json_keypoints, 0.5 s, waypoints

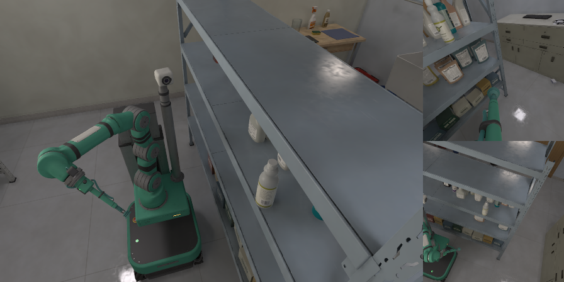R 458 -49 -12, 49 65 -58, 78 -63 -6, 40. Camera 997 117 776, -71 19 -67, 26 96 -1
{"arm": {"points": [399.6, -127.3, 58.4, 434.6, -30.3, -10.0, 481.1, -68.0, -13.4]}}

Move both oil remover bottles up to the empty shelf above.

{"arm": {"points": [472.1, 17.4, 66.9, 467.4, 134.9, 28.5, 525.7, 121.1, 26.0]}}
